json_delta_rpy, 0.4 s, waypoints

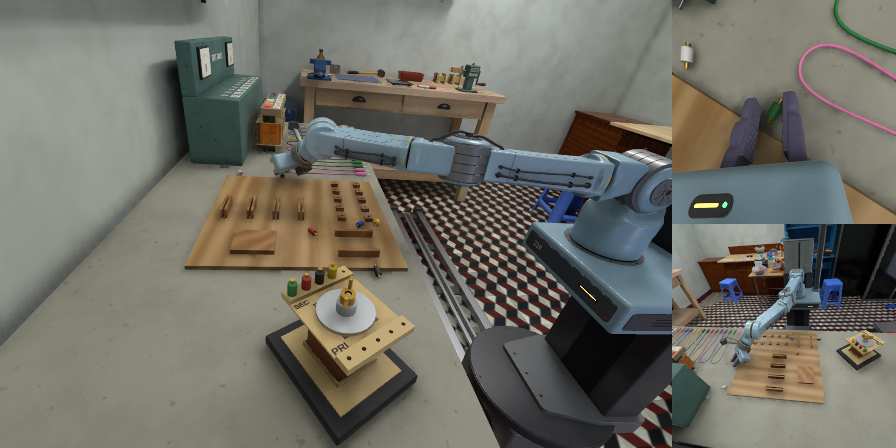R 859 -274 23, 48 -57 -66, -76 -64 0, 24. Base. Camera 810 618 377, -11 -85 -51, -99 7 9

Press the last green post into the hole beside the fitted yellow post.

{"arm": {"position": {"x": 1.1, "y": 0.9, "z": -9.4}, "rotation": {"roll": 0.1, "pitch": -0.6, "yaw": 0.0}}, "base": {"forward": 0.0, "left": -0.1, "turn_left": 0.0}}
